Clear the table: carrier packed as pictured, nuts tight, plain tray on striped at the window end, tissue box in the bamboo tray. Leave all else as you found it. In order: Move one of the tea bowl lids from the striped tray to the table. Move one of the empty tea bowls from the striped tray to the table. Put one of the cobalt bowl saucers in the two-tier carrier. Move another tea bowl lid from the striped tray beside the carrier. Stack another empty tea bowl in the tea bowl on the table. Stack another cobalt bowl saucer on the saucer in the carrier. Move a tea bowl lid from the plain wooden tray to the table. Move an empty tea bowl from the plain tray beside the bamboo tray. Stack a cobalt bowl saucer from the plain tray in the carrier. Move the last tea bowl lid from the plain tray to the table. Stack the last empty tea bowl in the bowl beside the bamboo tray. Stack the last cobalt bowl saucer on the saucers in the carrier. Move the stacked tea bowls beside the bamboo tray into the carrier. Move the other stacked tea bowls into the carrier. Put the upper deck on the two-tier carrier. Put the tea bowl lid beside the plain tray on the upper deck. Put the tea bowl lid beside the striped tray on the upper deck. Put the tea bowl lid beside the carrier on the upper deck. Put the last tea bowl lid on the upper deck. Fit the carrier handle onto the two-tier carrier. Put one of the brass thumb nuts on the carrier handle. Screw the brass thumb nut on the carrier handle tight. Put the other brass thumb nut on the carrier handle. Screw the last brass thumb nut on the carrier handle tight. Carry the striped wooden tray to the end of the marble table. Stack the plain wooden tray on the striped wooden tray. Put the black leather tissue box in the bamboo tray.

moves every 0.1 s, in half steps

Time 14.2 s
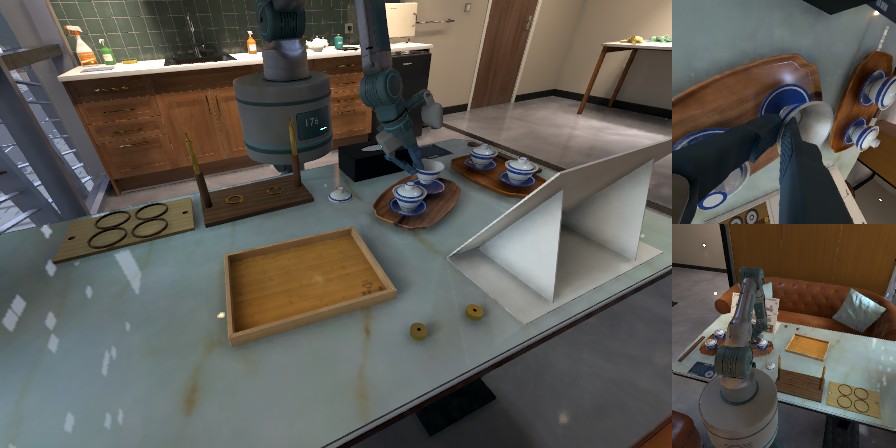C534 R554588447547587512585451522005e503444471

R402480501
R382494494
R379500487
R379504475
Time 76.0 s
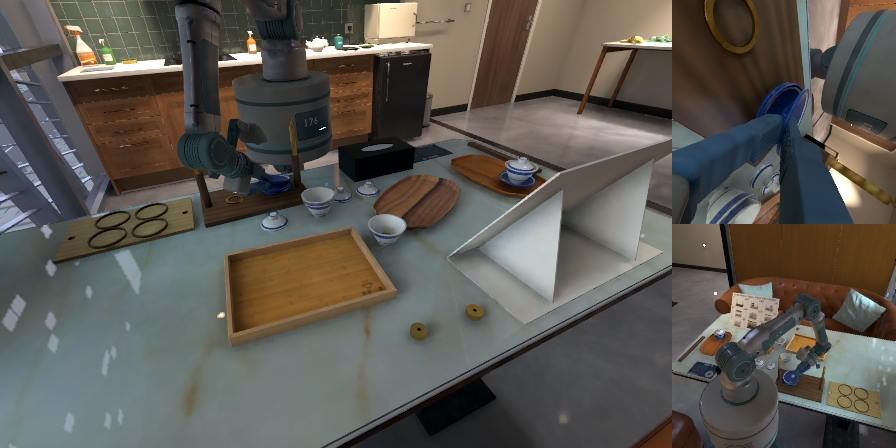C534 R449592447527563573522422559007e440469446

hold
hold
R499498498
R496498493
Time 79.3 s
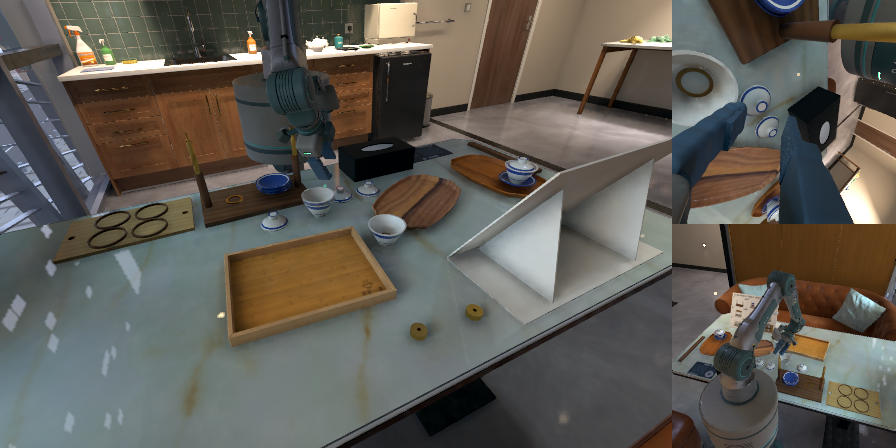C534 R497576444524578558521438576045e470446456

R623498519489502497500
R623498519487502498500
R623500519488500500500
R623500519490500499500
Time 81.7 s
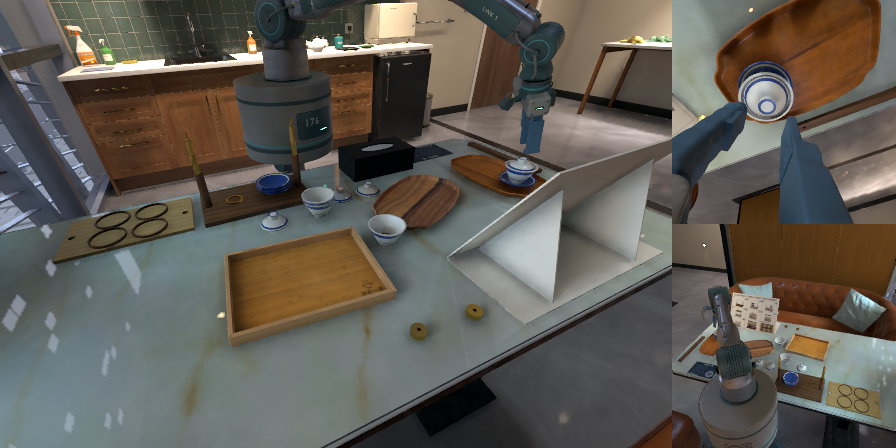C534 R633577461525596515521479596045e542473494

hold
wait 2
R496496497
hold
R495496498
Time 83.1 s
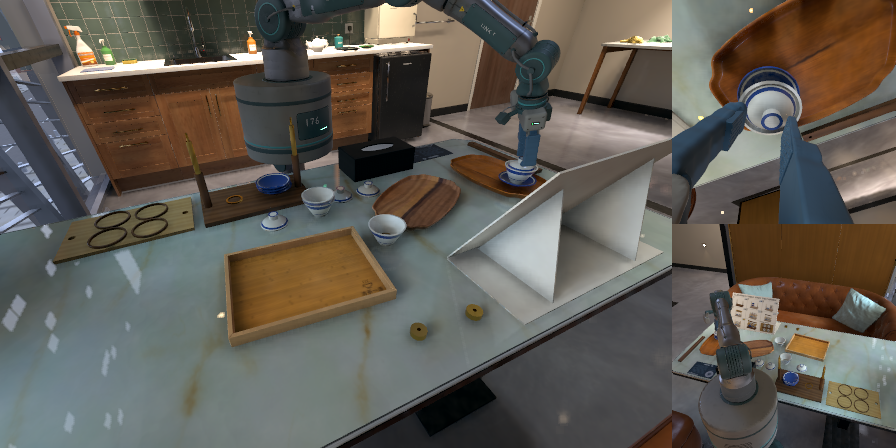C534 R633586460525596515521479596045e543480493

R496516497
R497504499
hold
R496498500
R496498500498500501460
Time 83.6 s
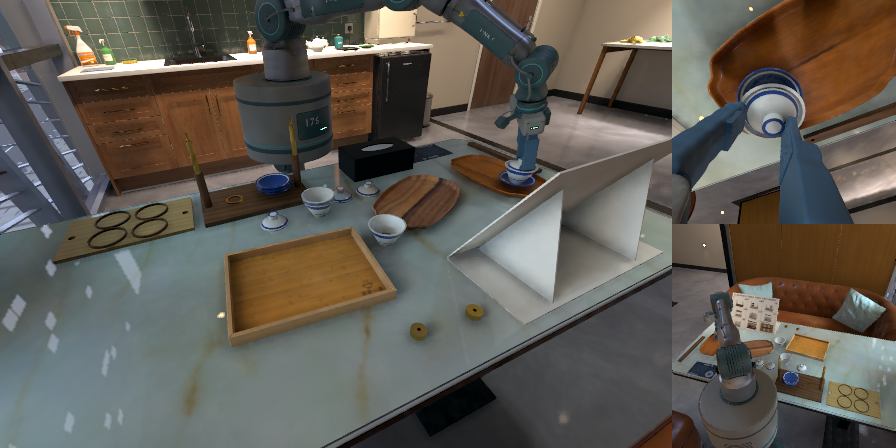C534 R633588460525596515521479596045e543482493

R496496500498500501460
R496496502500500500460
R496496502499500498460
R496496500499500498475
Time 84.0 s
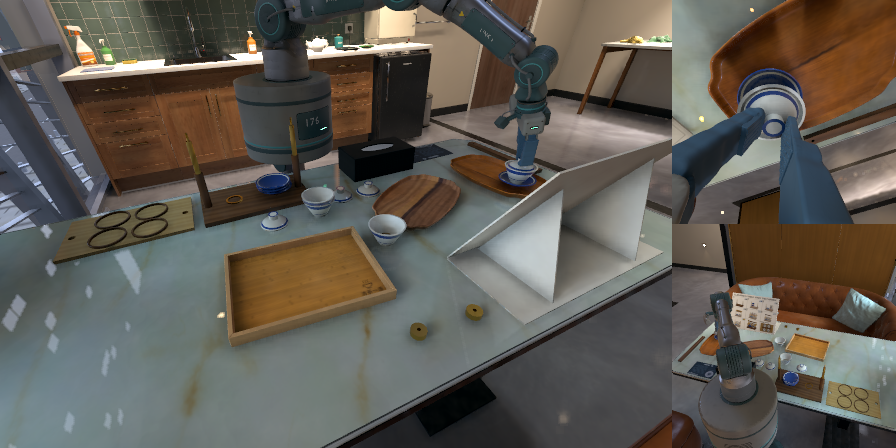C534 R633588460525596514521480596024e544482493

hold
hold
hold
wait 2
R498484501
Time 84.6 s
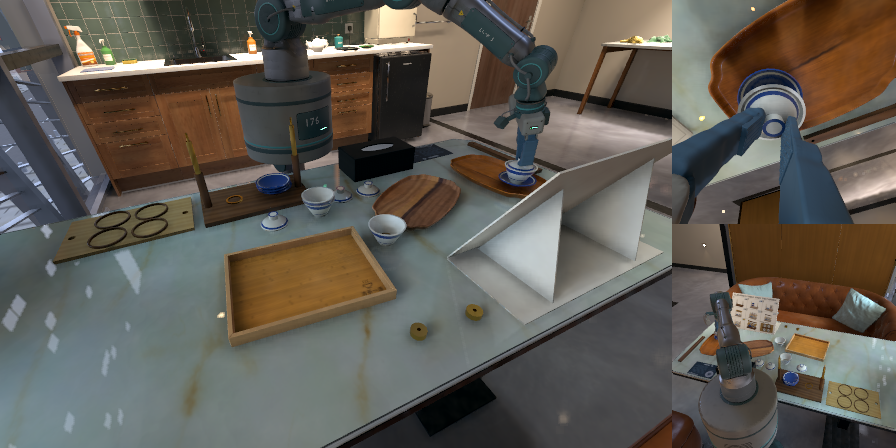C534 R633588460525596514521480596024e543481493

R496468502
R483450507500496500500
R465444515501490502500
R435446527501480502500
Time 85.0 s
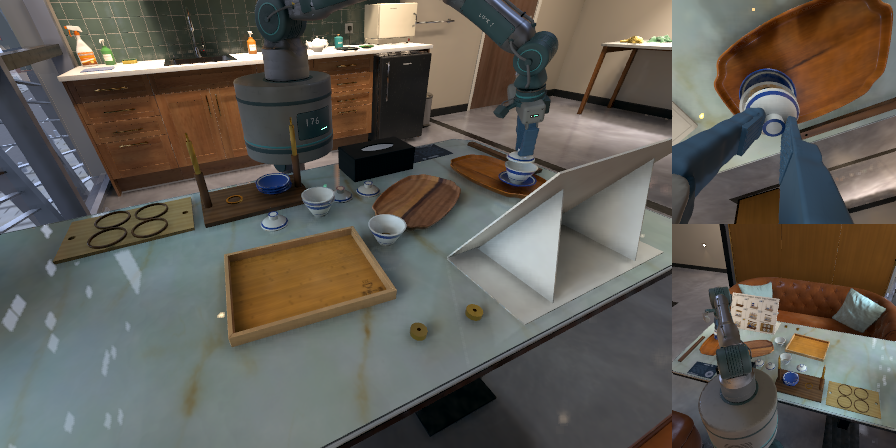C534 R630580461525596515518480596024e541471494

R409464539501472502500
R396494544500470500500
R393524546501472502500
R393542546501472502500
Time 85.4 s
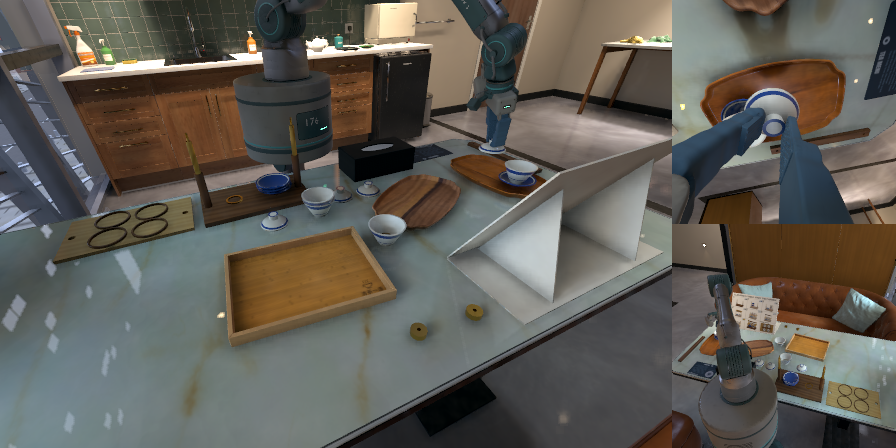C534 R610578470522596519498481598024e535453495

R394548545501472502500
R394550545501474502500
R396550544501476502500
R407552538501478502500
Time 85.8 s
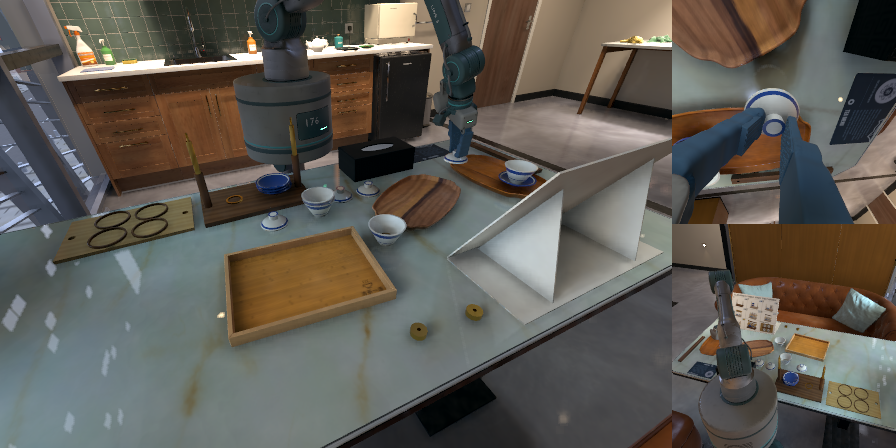C534 R588589480517596523479481596024e531449494

R425552530501482502500
R458550519501488502500
R485544506
R498528501
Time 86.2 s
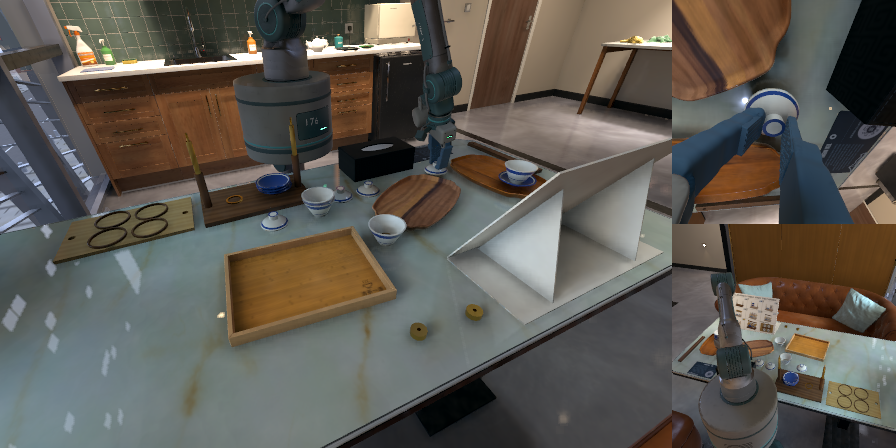C534 R578601484514596525470480593024e533454492

R497514499500502500514
R497504499
R498500501499500498500
hold
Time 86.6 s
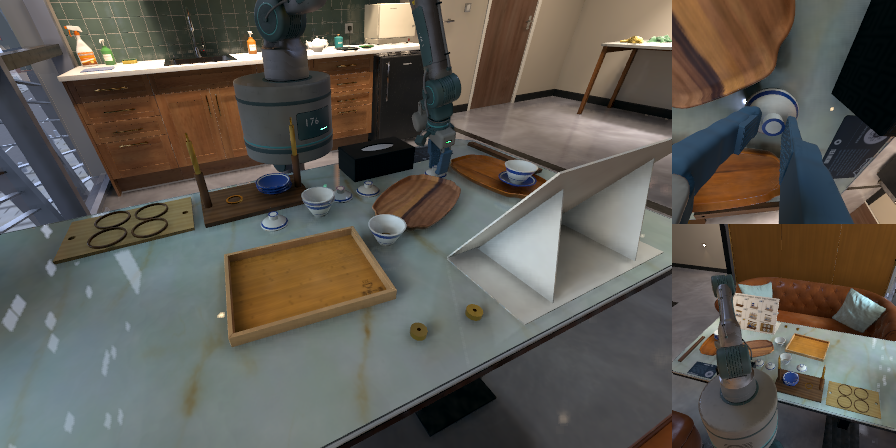C534 R578603484514596525470480593037e533456492

hold
hold
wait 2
R496482502
R498464501501502502487
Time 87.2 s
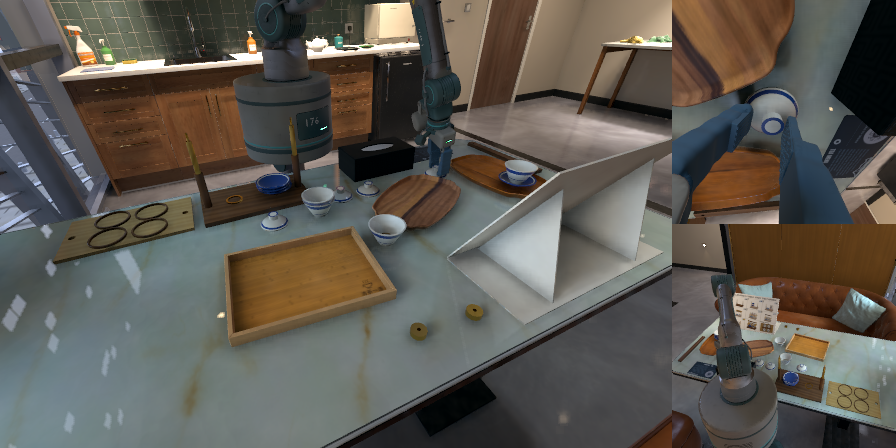C534 R578602484515596525470480593038e533455492

R511440491502510504500
R528424480506522506500
R546418463509536509500
R561426450513546511500
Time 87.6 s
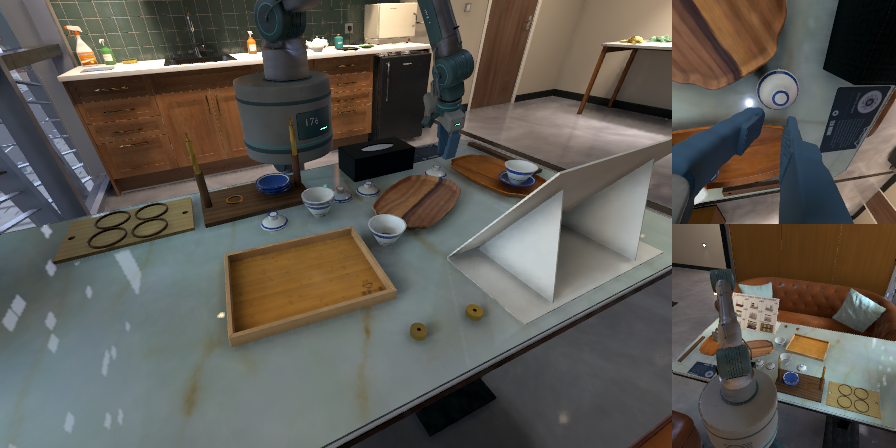C534 R584587480515595526487476596025e530447493

R576452440516552509500
R584478433518554508500
R593500428520556507500
R595510424521558505500
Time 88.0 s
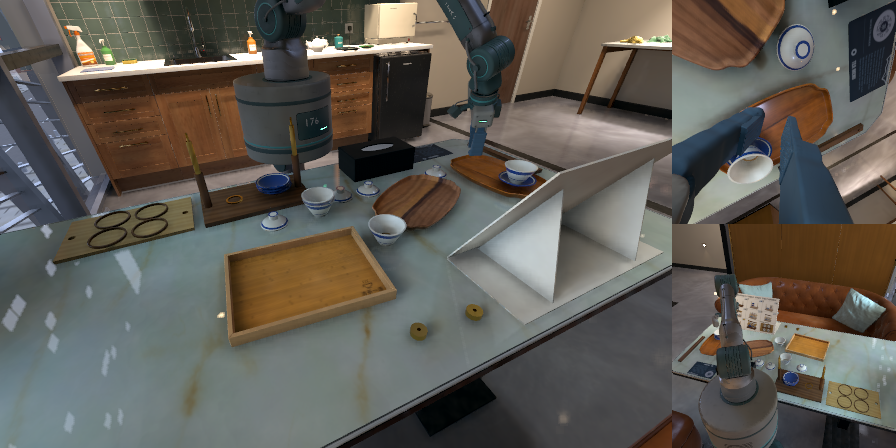C534 R602581465519593532527464589025e532458487

R596516426521560500500
R589514430518556499500
R568510446514544497500
R545506466509528495500
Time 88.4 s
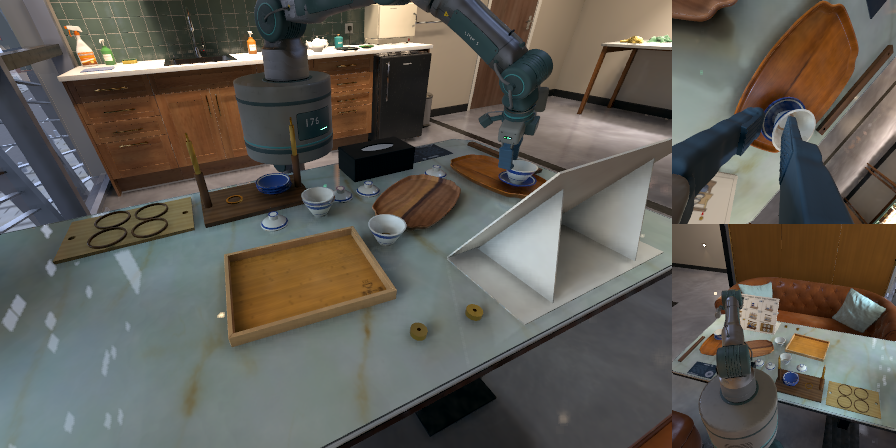C534 R620584450530589535558454567025e535481481

R522502486504514495500
R507500496
hold
hold
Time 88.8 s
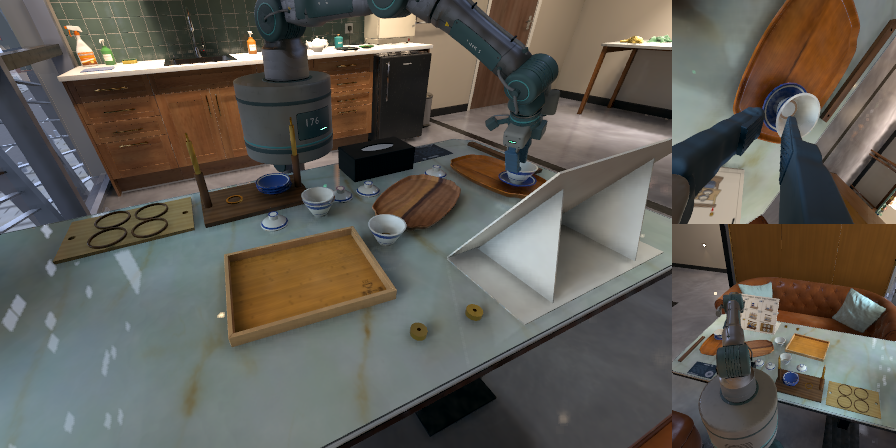C534 R624585448534587535562451562025e535486480

hold
hold
hold
hold
R497496504
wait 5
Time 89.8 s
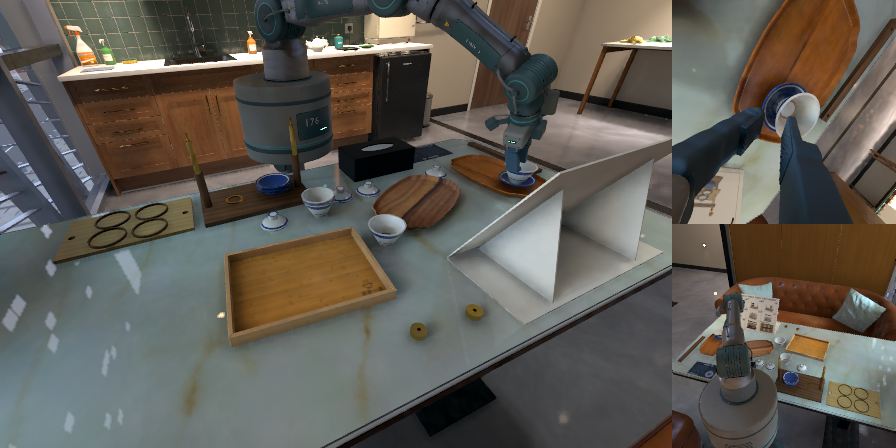C534 R624585448534587535561451562025e535485480

Re501514502
Re498514501
R496496502e499514503
Re498516501
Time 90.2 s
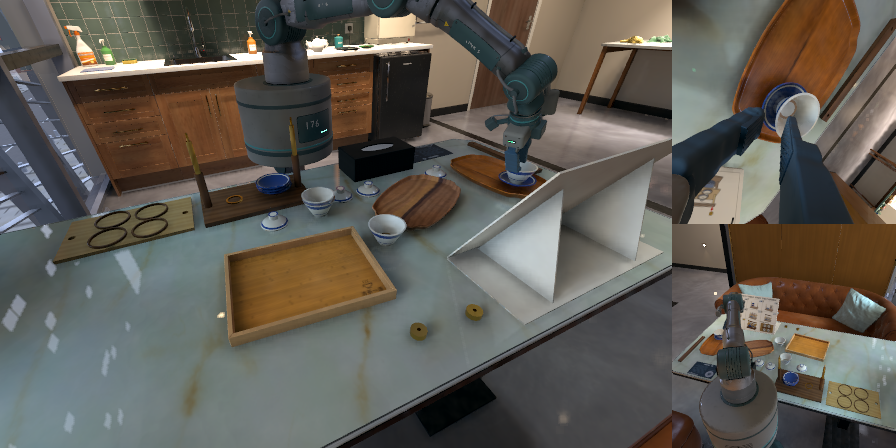C534 R624585448534587534561451562025e535485480

Re498518501
R498496501e498520501
Re499520503
Re496522502
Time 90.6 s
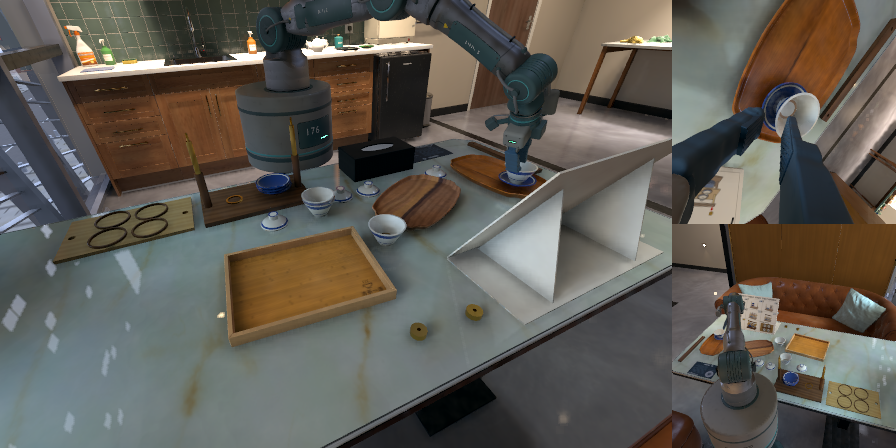C534 R624585448534587534561451562025e534487480

Re496522502
Re496522502
Re497524504
Re496524502
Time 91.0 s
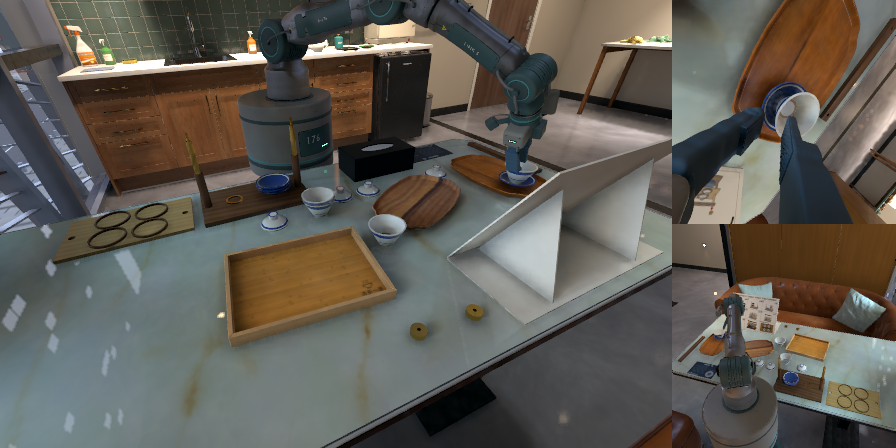C534 R624585448535587534561451562025e534489481

R496496502e496524502
Re496524502
Re496526502
Re498528501
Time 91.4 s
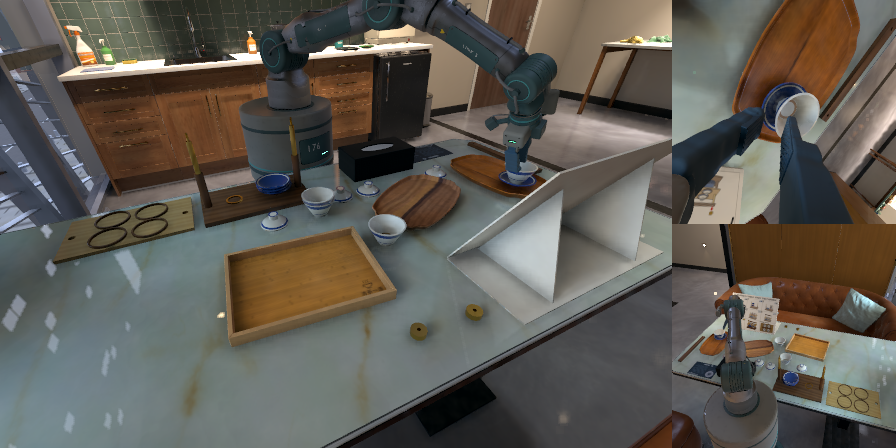C534 R624585448534587534561451562025e533492482

Re498528501
Re496528502
Re496530502
Re496530502
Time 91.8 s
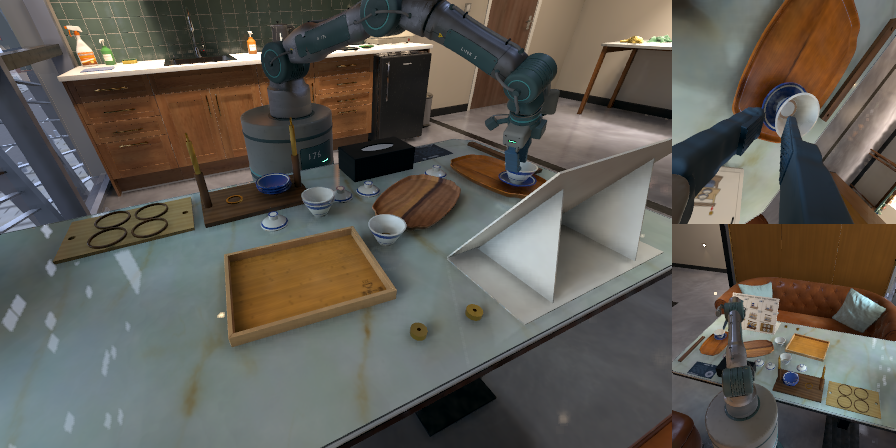C534 R624585448534587534562451562025e532495483

Re498530501
Re498530501
Re498530501
Re498532501
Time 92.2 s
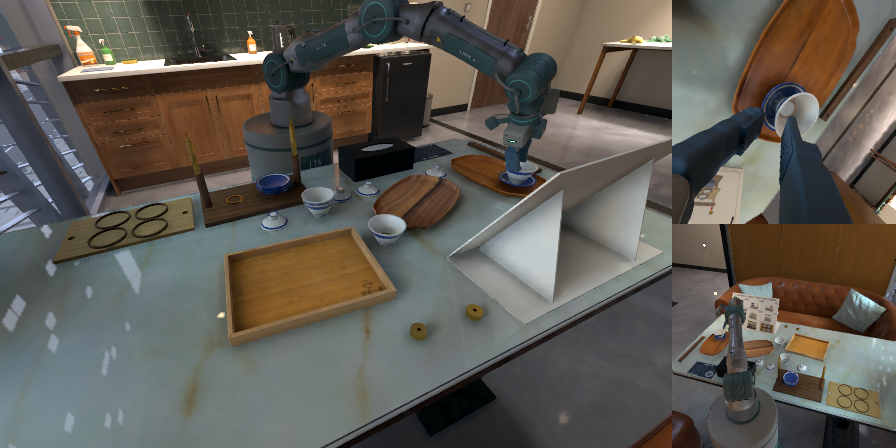C534 R624584448534587534562451562025e531499484

Re498534501
R497500499e498534501
Re498532501
Re498532501
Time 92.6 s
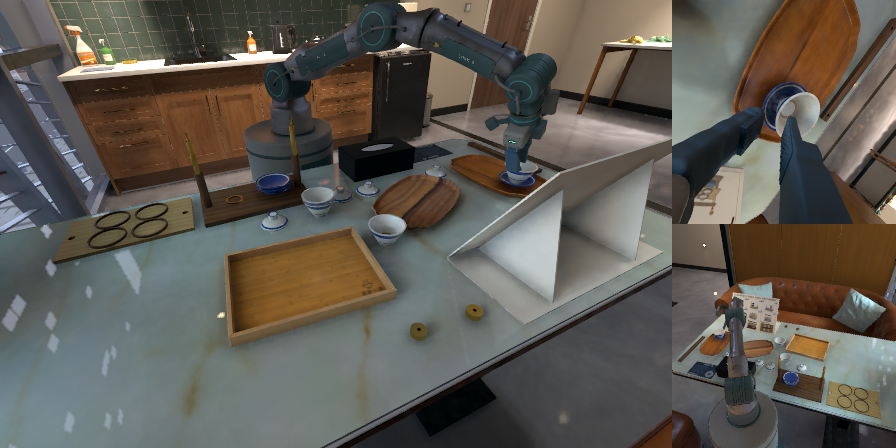C534 R624585448534587534562451562025e530504484

R496498502e500528500
R496498502500500500500e502522499
Re502516499
hold
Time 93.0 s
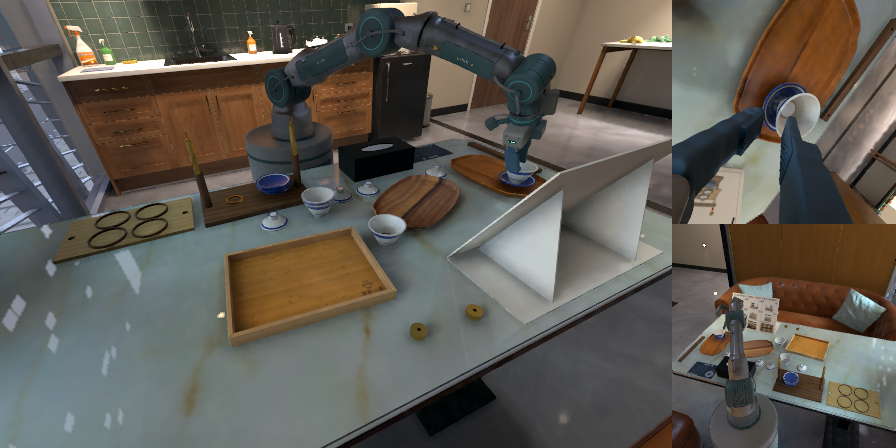C534 R624585448534587534562451562025e529506485

hold
hold
hold
R504514507
R508530514
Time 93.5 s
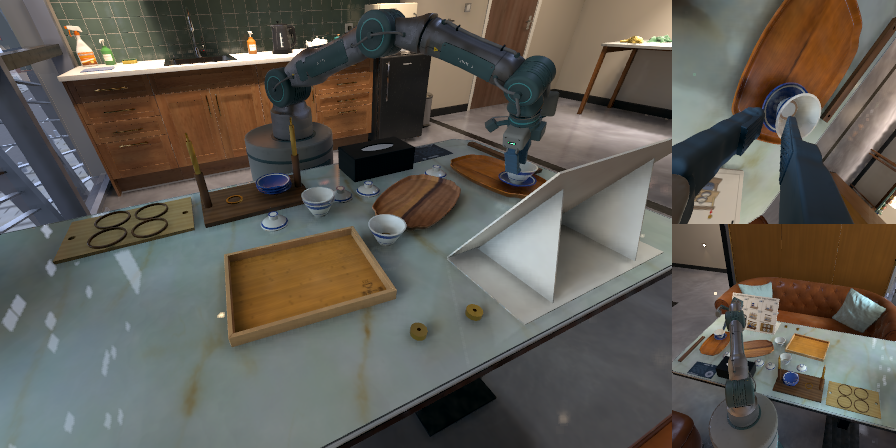C534 R624587449534587534562451562025e529507485

R511540517
R508540514500502500500
R505530509
R501516506
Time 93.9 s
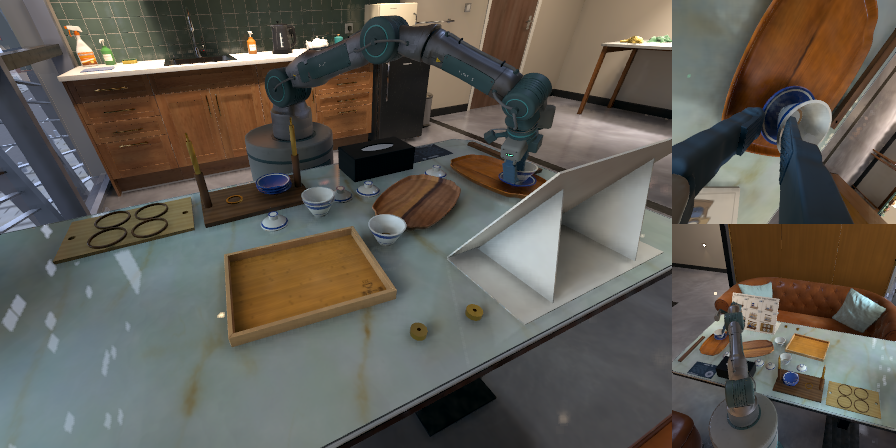C534 R627595451534587534562451561025e532511485

R499506503
hold
hold
R496498500500500500475
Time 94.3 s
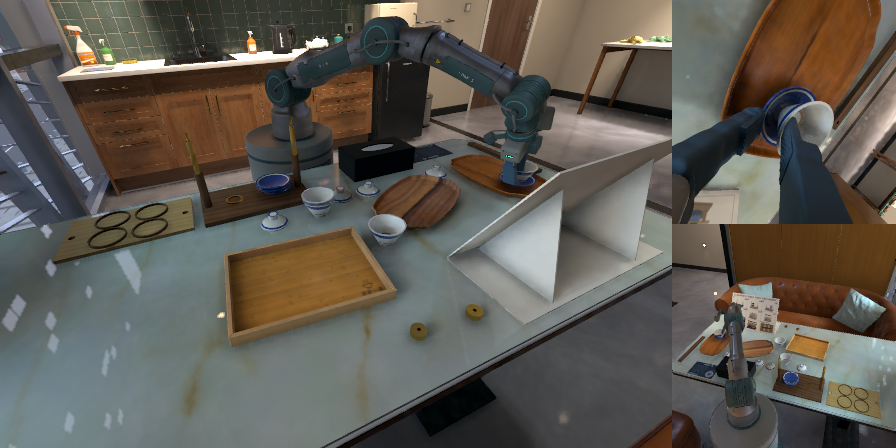C534 R627596451535587534562451561025e532511485

hold
R498498501
hold
hold
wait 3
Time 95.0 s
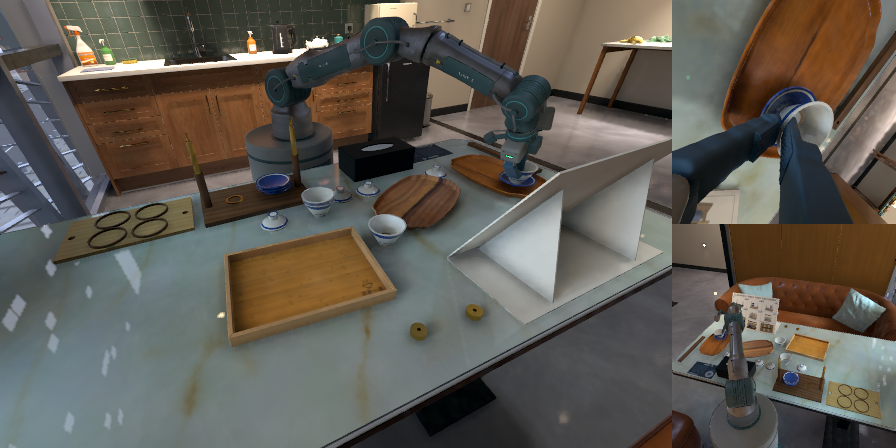C534 R627596451535587534562451561006e532511485

R496486502
R496474500
R491456496
R478446489
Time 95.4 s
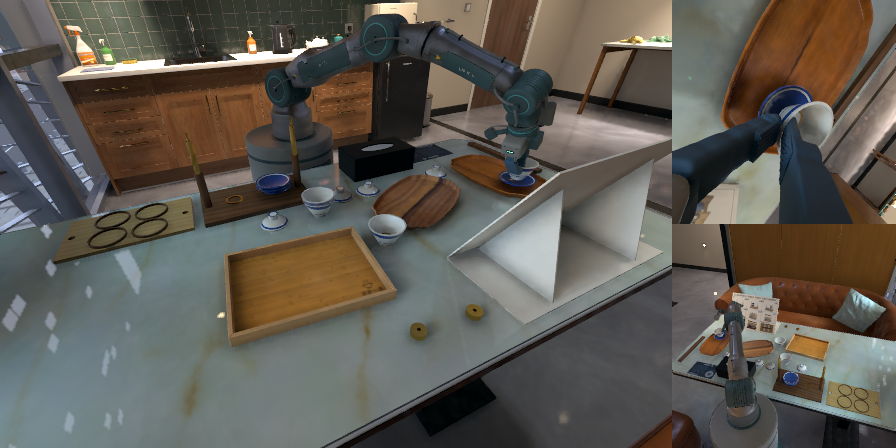C534 R626591451534588534562452561006e531509486

R449454473
R421472457498500501500
R402484442
R395488439499498503500
